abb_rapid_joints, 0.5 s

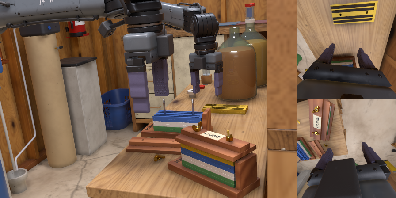R joints -26 15 -11 125 51 -101 -34, 262 -291 942, 0 0 -100, 0 -100 0, 94. L joints -22 13 -10 105 -43 -78 -52, 257 195 823, 0 0 -100, 95 -32 0, 72. Torso joints 679. Base. Camera 495 -854 1111, -38 89 -27, 93 36 -10
T_ROB_R: MoveAbsJ [-25.5,15.3,-10.9,125.4,51.4,-101.3,-34.3], vmax, fine, tool0;
T_ROB_R: g_MoveTo 94.0;
T_ROB_L: MoveAbsJ [-21.8,13.0,-10.2,105.1,-42.6,-77.8,-52.0], vmax, fine, tool0;
T_ROB_L: g_MoveTo 72.2;
Set_torso [678.5];
Set_base [0.0,0.0,0.0];

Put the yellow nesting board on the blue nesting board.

T_ROB_R: MoveAbsJ [-25.6,15.5,-10.9,125.6,51.4,-101.5,-34.1], vmax, fine, tool0;
T_ROB_L: MoveAbsJ [-11.3,24.5,-9.9,96.8,-66.6,-66.3,-86.0], vmax, fine, tool0;
Set_torso [677.7];
Set_base [-0.1,0.0,0.0];
